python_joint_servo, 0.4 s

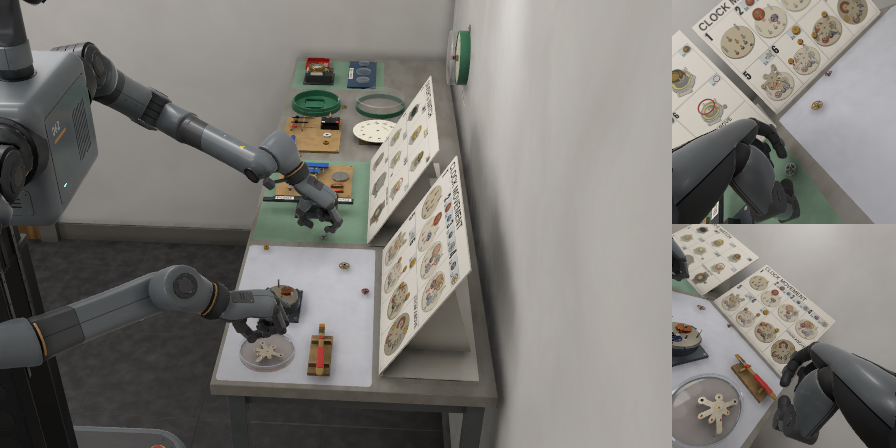R joints -4 57 -29 126 10 -39 43, 520 -211 113, 29 9 -95, 91 29 31, 3, tips 17 32 107, 25 60 109, 6 44 74, -13 40 66. L joints 13 50 -33 102 31 -50 30, 580 273 26, 0 0 -100, -98 20 0, 17, tips 18 -22 107, 26 -67 109, 6 -44 75, -13 -41 67. Torso joints 762. Base. Camera 684 -1331 1092, -3 84 -55, 100 4 1
right.servo_j([-0.076, 1.001, -0.508, 2.194, 0.173, -0.684, 0.758])
right.gripper.move(0.003)
right.move_thumb(0.017, 0.032, 0.107)
right.move_index(0.025, 0.060, 0.109)
right.move_middle(0.006, 0.044, 0.074)
right.move_ring(-0.013, 0.040, 0.066)
left.servo_j([0.223, 0.879, -0.585, 1.773, 0.549, -0.871, 0.516])
left.gripper.move(0.017)
left.move_thumb(0.018, -0.022, 0.107)
left.move_index(0.026, -0.067, 0.109)
left.move_middle(0.006, -0.044, 0.075)
left.move_ring(-0.013, -0.041, 0.067)
torso.move(0.762)
base.move(0.000, 0.000, 0.000)

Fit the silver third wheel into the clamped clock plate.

right.servo_j([-0.075, 1.002, -0.507, 2.193, 0.175, -0.684, 0.757])
right.move_thumb(0.017, 0.032, 0.108)
left.servo_j([0.223, 0.879, -0.585, 1.773, 0.548, -0.871, 0.517])
left.move_thumb(0.017, -0.023, 0.107)
left.move_index(0.026, -0.069, 0.109)
left.move_ring(-0.013, -0.040, 0.067)
